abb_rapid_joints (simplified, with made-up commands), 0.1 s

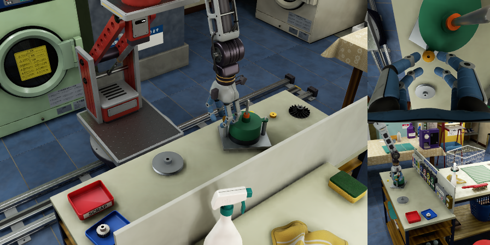R joints 4 62 96 0 21 -8, 745 -41 98, 0 0 -100, 100 6 0, 32, tips 19 -23 146, 18 24 147, -18 20 146, -18 -21 146. Torso joints 565. Base. Camera 1536 -772 911, -64 46 -61, 58 81 0
MoveAbsJ [4.2,62.4,96.3,0.3,21.3,-7.7], v10, fine, tool0;
g_MoveTo 31.8;
Set_thumb [18.7,-23.5,146.3];
Set_index [18.4,24.3,146.6];
Set_middle [-18.4,19.7,145.7];
Set_ring [-18.4,-20.5,145.5];
Set_torso [565.3];
Set_base [0.0,0.0,0.0];

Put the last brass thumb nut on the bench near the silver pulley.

MoveAbsJ [4.1,61.8,98.3,0.2,19.8,22.5], v80, fine, tool0;
g_MoveTo 30.6;
Set_thumb [18.7,-23.1,146.2];
Set_index [18.4,23.0,146.6];
Set_middle [-18.4,22.0,146.2];
Set_ring [-18.4,-22.7,145.9];
